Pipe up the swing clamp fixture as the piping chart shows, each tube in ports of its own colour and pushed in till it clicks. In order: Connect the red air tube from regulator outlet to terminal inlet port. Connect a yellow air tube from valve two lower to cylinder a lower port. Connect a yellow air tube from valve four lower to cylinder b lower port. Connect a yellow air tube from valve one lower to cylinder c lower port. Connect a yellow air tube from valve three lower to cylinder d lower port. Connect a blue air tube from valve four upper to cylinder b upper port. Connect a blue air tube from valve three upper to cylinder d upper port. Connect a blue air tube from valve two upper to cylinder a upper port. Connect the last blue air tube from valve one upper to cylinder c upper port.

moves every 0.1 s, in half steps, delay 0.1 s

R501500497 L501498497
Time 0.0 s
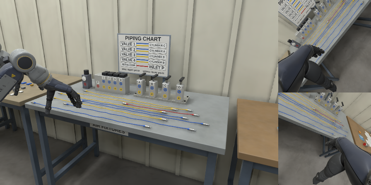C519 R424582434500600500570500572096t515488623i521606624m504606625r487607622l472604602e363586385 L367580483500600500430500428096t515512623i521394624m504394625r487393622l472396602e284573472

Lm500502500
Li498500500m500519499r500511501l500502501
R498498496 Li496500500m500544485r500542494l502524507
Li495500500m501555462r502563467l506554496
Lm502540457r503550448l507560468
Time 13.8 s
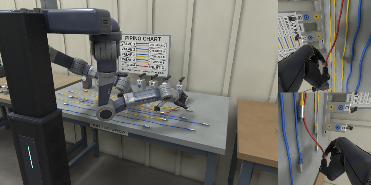C519 R566615518579560511491494599002t517534606i519558608m506544564r490543557l478541551e460601462 L470615560445560559427501431002t517467607i518444609m507455564r490458557l479459552e409562541

R453480518509488496500t501505497i501495498e533498360 L473480508504512505500
R452484516510490498500t501506496i501494497e521488406 L474480510504512505500
R451482519507490497500t500504497i500496498r500501499l500500499e514486431 L472480511504514503500
R435476527509486496500t500504498i500497499e512484437 L461476516504518505500
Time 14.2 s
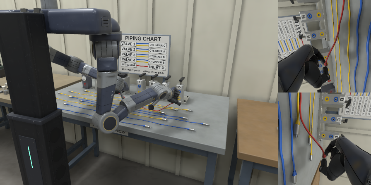C519 R556610523579557521483488598003t518534606i519558608m506545563r490543556l478542551e465599437 L465610563450557566420501439002t517467607i518444609m507455564r490458557l479459552e401561548

R418470532511482495500e507482437 L450470521505520506500
R409472537511482495500t501504498r500499500l501500501e503482450 L444472522505522506500
R407476538509484496500 L443476520504520505500
R405482538505486497500m500499501 L442480523504518503500e429472532
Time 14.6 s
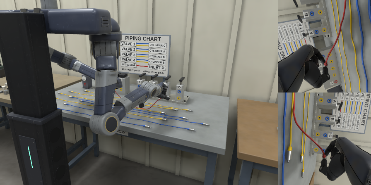C519 R537605531578553535470482594003t518534606i518558608m506545563r490543556l478542551e466595426 L454604568460552575412500453002t517467607i518444609m507455564r490458557l479459552e386556556

R406486540504486500500 L442486523502516504500e427468528
R404486541504486500500 L442488523500516504500e424468523
R404486541504488500500 L442486523500516504500e422466517
R406484540506488499500 L442486523502516504500e420462514
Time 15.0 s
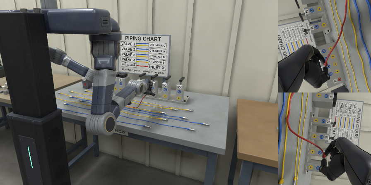C519 R517602541574551544462479590002t518534606i518558608m506544564r490543556l479542551e463595425 L442601574468550580406497465002t517467607i518444609m507455564r490458557l479459552e369549562

R404486539506486499500 L444486522502516504500t500496498i501506496e420458509
R404488539504486500500 L444486522500516504500e419454503
R406486540504486500500 L445486524500516504500e419450497
R406488540504486500500 L443490525502516504500e422448490
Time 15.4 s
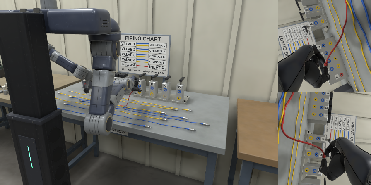C519 R496599551569549553453476585002t518534606i518558608m506544564r490543556l479542551e461595427 L430598579477549584403495477002t517467607i518444608m507455564r490458557l479459552e352539562

R406492540504486500500 L443492525502516504500
R409500541502486499500 L446498526498518505500
R411504545500486500500 L449504529498518505500
R411512547498486501500 L451510532496518506500
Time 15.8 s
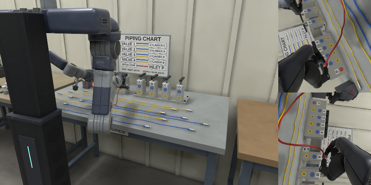C519 R475598561564548560444474579002t518534606i518558608m506544564r490543556l479542551e463598435 L418598586487548587401491490002t517467607i518444608m507455564r490458557l479459552e335528558

R412516548496484502500 L450516535497518508500e450454473
R412520548496482502500 L450518535497518508500
R414520548497482504500t501505497i501495498 L452520534495518509500
R414520548497484504500t501506497i501495497m500501499 L451520532495518509500
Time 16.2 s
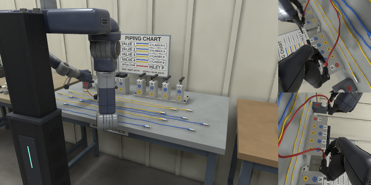C519 R456603572556550566435476572002t518534606i518558608m506544564r490543556l479542551e467601448 L408602594496550586401485504002t517467607i518444608m507455564r490458557l479459552e325521552

R414520548496484502500i501494497r499501500 L452518534495520509500
R414520548496484502500t500508496i501493496l500500499 L454518533495520509500
R417518549496482502500t501509495i502492496 L454518533495520509500
R420512547494480501500 L455514530495520509500
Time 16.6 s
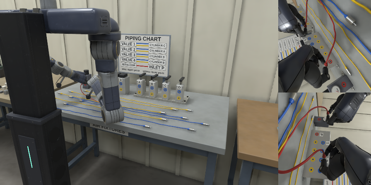C519 R437607584547552571427477565003t517534606i519558608m506545563r490543556l478542551e470601465 L397607602505553585404478519002t517467607i518444608m507455564r490458557l479459552e315522544

R426508544492480502500 L456508530494522512500
R431500542489478501500 L461502525494526516500
R436494537488474499500 L465496523495526518500
R447492532488476499500 L469492519494524516500
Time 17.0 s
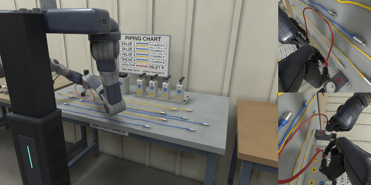C519 R420608594536558573417483554002t518534606i520558608m506545563r490543556l478542551e470596482 L389608608514557581412469537002t517467607i518444608m507455564r490458557l479459552e310525538

R456492528489478501500 L474490515494522516500
R467492520492484502500 L483492510495516513500e501500502
R481494511494490501500 L490494507497510508500e504504505
R490496502t501507496i500493496r500500499
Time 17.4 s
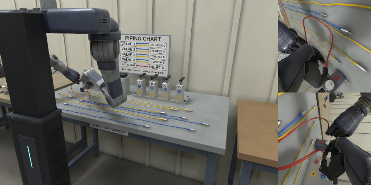C519 R412607599527563573412486545002t518534606i520558608m506545563r490543556l478542551e471591492 L384607611519561577421463549002t517467607i518444608m507455564r490458557l479459552e310525538

R499496498500498500500t501504498i499496498 L499496498
hold
Rl500500501
Rt501504498r500500501
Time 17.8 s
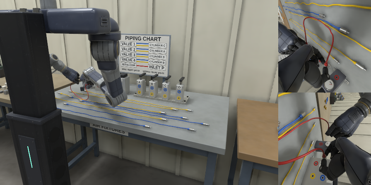C519 R412607599526563573411486544003t518534606i518558608m506545563r490543556l478542551e471591493 L384607611519561577421463549002t517467607i518444608m507455564r490458557l479459552e310524538

Rm500499501
R501500497 L504498498
R503500496 L505498497
hold
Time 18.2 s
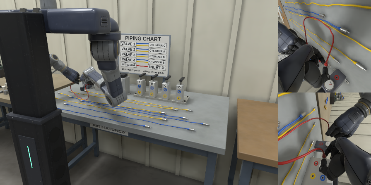C519 R412607599526563573411486544002t518534606i518558608m506544564r490543557l478542551e471591492 L384607611519561577421463549002t517467607i518444608m507455564r490458557l479459552e310524539

hold
hold
L501498497500502500500 B500498504
B499492517
B498484531
